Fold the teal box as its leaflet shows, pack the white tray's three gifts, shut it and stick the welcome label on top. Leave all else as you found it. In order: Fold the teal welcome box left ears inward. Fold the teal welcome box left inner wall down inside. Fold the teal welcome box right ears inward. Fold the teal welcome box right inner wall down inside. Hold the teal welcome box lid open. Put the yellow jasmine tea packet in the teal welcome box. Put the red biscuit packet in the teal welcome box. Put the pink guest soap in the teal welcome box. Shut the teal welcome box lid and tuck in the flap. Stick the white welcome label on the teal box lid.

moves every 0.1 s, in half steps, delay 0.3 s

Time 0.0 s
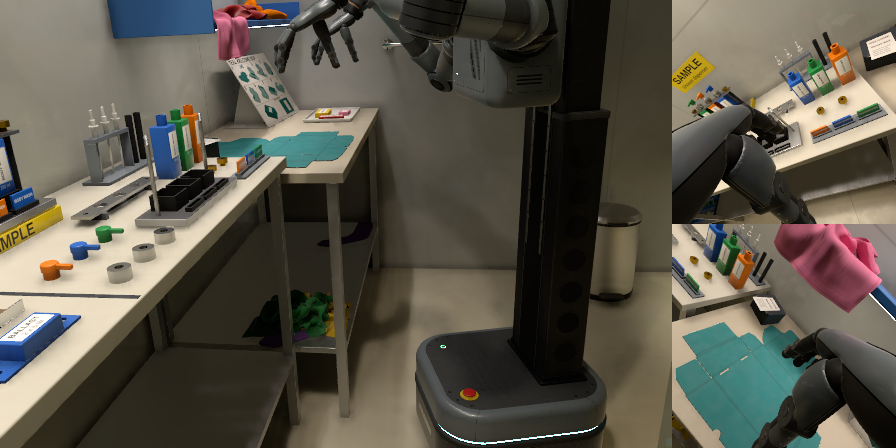C520 R500529705500600501401500488096t517487622i529606624m506607625r482607621e586546717 L487524575500600500599500512096t517513622i529394623m506393625r482393621e542499495

hold
E490502
E465508
E432517
E401524
E382528
E381529
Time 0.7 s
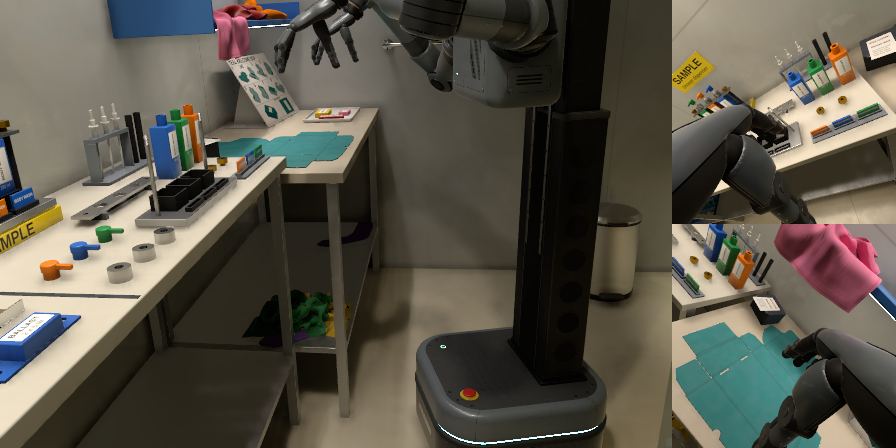C520 R500529705500600501401500488096t517487622i529606624m506607625r482607621e586546717 L487524575500600500599500512096t517513622i529394623m506393625r482393621e542499495

E399524
E432516
hold
hold
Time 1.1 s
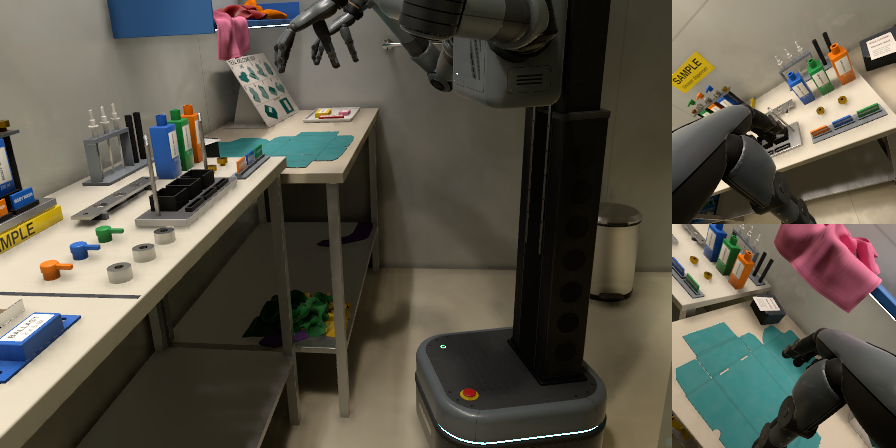C520 R500529705500600501401500488096t517487622i529606624m506607625r482607621e586546717 L487524575500600500599500512096t517513622i529394623m506393625r482393621e542499495

hold
hold
hold
hold
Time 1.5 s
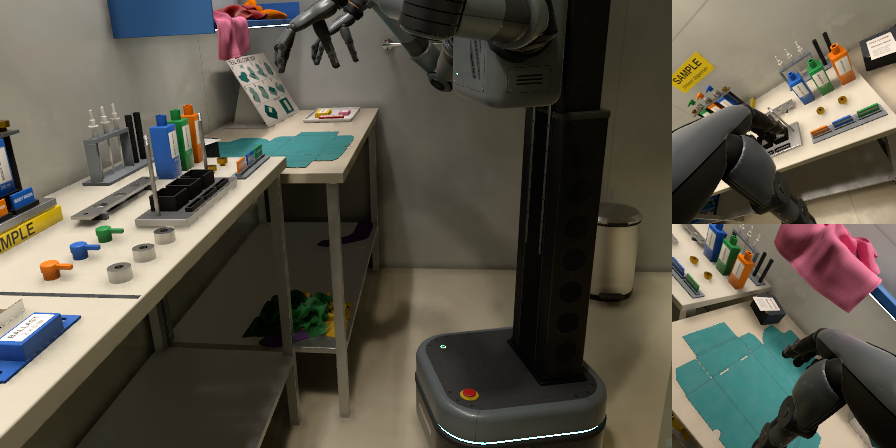C520 R500529705500600501401500488096t517487622i529606624m506607625r482607621e586546717 L487524575500600500599500512096t517513622i529394623m506393625r482393621e542499495

hold
B499500506
B498500519
L501500499 B496500538
R499498496 L501500496 B494500554
L502500493 B493500564
